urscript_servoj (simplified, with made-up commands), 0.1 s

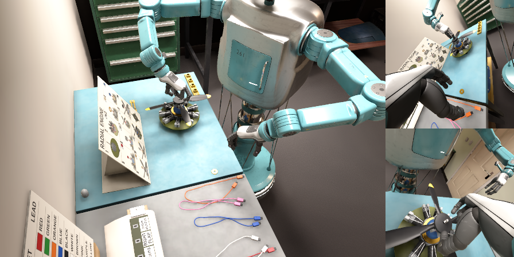R joints 95 49 -105 103 121 -58 -64, 400 -157 135, -6 -3 -100, -26 97 -2, 33, tips 16 14 110, 16 80 111, 6 44 65. L joints 94 64 -96 103 113 -54 -45, 458 240 173, 0 0 -100, -26 97 0, 63, tips 15 -8 125, 22 -86 126, 4 -85 125. Torso joints 336. Base. Camera 1072 552 962, -51 -47 -72, -69 72 2
right: servoj([1.6589, 0.8560, -1.8313, 1.8010, 2.1112, -1.0081, -1.1086])
right: rq_move(168)
right: set_thumb([0.016, 0.014, 0.110])
right: set_index([0.016, 0.080, 0.111])
right: set_middle([0.006, 0.044, 0.065])
left: servoj([1.6359, 1.1167, -1.6738, 1.8041, 1.9695, -0.9396, -0.7881])
left: rq_move(88)
left: set_thumb([0.015, -0.008, 0.125])
left: set_index([0.022, -0.086, 0.126])
left: set_middle([0.004, -0.085, 0.125])
set_torso([0.336])
set_base([0.000, 0.000, 0.0000])

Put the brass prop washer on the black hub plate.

right: servoj([1.6749, 0.8612, -1.8201, 1.8097, 2.1183, -1.0256, -1.0941])
right: rq_move(154)
right: set_thumb([0.015, 0.010, 0.114])
right: set_index([0.015, 0.084, 0.116])
right: set_middle([0.006, 0.043, 0.072])
left: set_thumb([0.015, -0.007, 0.125])
set_base([0.000, 0.000, 0.0001])
